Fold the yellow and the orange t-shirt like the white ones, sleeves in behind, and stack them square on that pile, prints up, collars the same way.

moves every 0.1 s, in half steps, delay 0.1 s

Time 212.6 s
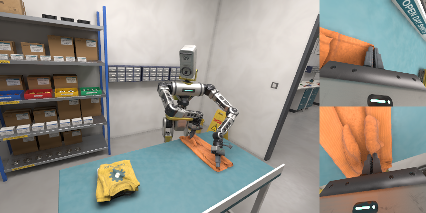C519 R585676552482598491414480453004e532603526 L615679467490572432424450459003e663611556

R507522504 L503510500498500507500
R503506500 L500502500
hold
R500500500
hold
R500500500500502500510 L500500500500500500510
R500500500499502501508 L501500501500500500507
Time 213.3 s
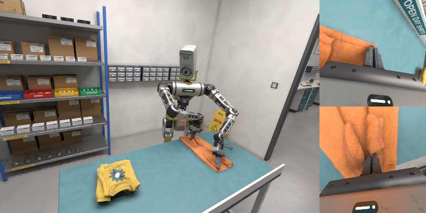C519 R586679552482598490414480452004e534605527 L616680467487571431426447459003e663612557

R501500501
L501498501500500500497
L503498500500500500495
R504498502501498499500 L507500502500500497504
R507496504 L510500504503500494500
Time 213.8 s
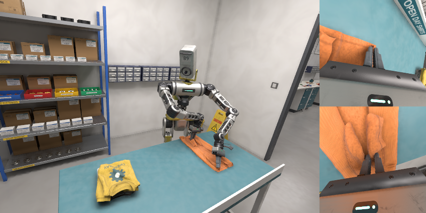C519 R586679552482598489414479453012e534605527 L616680467488571431426447459005e664611557

R507496504501500499500 L511500506504500493500e506486497
R507496504 L511498506503500494500e506486494
R510494504501500499500 L511498506503500494500
R510494504503500497500 L511500509504500493500
R508494503 L513500507504500493500
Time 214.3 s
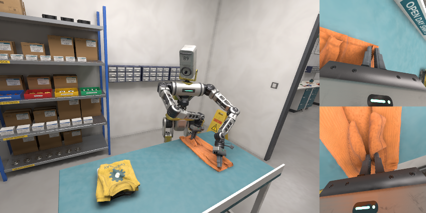C519 R588678554483598491414481452012e536605528 L619680469491574433423452458009e665609556

R507494504500500497504 L511498506503500494500
R507484504502500493500 L511498506503500494500
R506474503504500490504e487484490 L513498507504500493506
R504470502506500492500 L513486510509500486500
R503468500506500492503 L512474513513500479505
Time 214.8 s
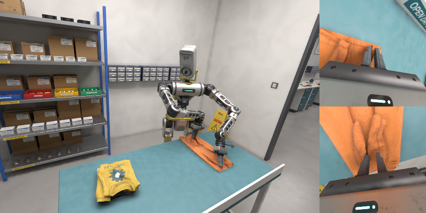C519 R590673555489599494413487452020e534602526 L623679471497577436420460455015e667606556

R490470496506496492500 L512468516515502478500
R478470488504490493500 L511466517515502478503
R472472485503488494500 L508462523516506482500
R472472485503488497505 L502458528517512486503
R473472487503490497500 L502456531516514488500e514456495
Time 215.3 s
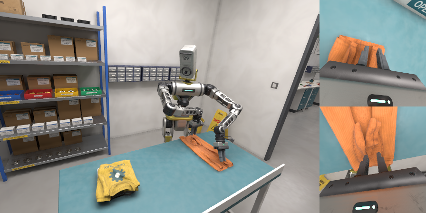C519 R586665552496600497416495446028e524597522 L625670477510585448412483455026e668597553

R473472487503490494500 L501456530516514488504e511456495
R472472485503488494500 L501454530517514489500e509466497
R471474484503486497500 L496458531517516489500
R464486482500480497500 L488474531511522492500
R455496482497472497503 L478494532507530493500
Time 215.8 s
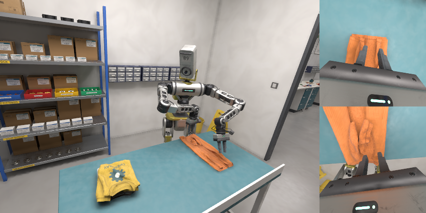C519 R579658549500600499422499437028e514593520 L625659484513590458406497466030e671589552

R452500482497466497500 L474502533506532494500
R452500479494466497500 L472502535504532496500
R451500481494466497500 L472502535504532496500
R452502482496466498500 L474502536503532494500
R454500481497466497500e442476511 L472502535503532494500e504488502
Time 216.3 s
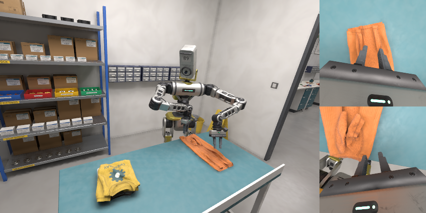C519 R565658543504600496447499415031e495588522 L618658495505592460400504498030e673587554

R451500481496466496500e439474517 L472502535506532494500
R451500481494468497500 L472502535506534494500
R452500482494468497503 L474502536506534494500
R452500482494466497500 L474502536504532496500
R452500482496466498500 L472502535504532496500
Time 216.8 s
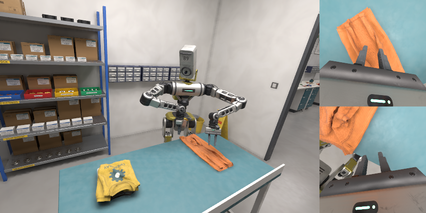C519 R553658538509599494473496404034e481583526 L611658503498593463404509526030e674585554

R454500481496466498500 L474502536506532494500
R452502479496466496500 L474502536506532494500
R451500481496466496500 L474502536504532496500
R455500485496468498500 L474500536504532496503
R476502492497480500500 L474502536504532496500
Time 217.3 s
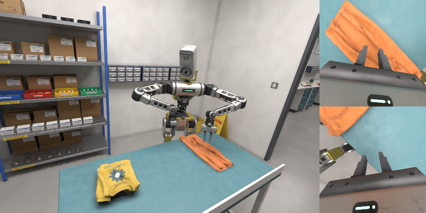C519 R538658533514599493508492401034e462578539 L603659514492595469419511557030e673584553

R496504498 L474502536506532494500e489490488
R506504503 L474502536506532494500e488488487
R507504504 L474502536503532494500e489492488
R507504504 L475502538503532494500
R508504503 L474502536506532494500
